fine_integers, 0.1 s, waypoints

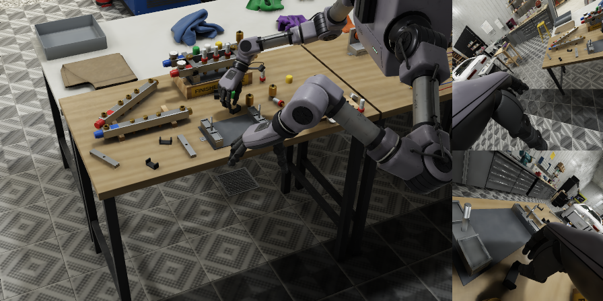R 403 -474 46, 5 4 -100, 76 64 6, 19, tips 15 30 124, 22 65 125, 5 63 125, -11 41 66, -27 38 60. L 480 400 458, 0 0 -100, -82 57 0, 96, tips 15 12 123, 26 -105 124, 5 -106 125, -16 -106 122, -40 -102 103. Base. Camera 730 1461 1335, -12 -78 -61, -99 16 -1
40323,-47433,4633,13098,28211,864,1873,1523,3017,12427,2205,6470,12489,500,6310,12546,-1135,4061,6610,-2707,3779,5990,48006,39979,45797,14502,-27835,30,9600,1504,1201,12308,2592,-10544,12443,500,-10621,12530,-1612,-10634,12168,-3972,-10203,10318,0,0,0

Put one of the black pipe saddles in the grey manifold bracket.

40349,-47406,3185,13057,28159,733,1416,1518,3263,12428,2205,6329,12488,500,6162,12542,-1111,3963,6605,-2676,3784,5974,48009,39986,45806,14502,-27836,31,9600,1500,1195,12310,2592,-10540,12445,500,-10616,12531,-1612,-10633,12168,-3972,-10201,10319,8,-1,-2
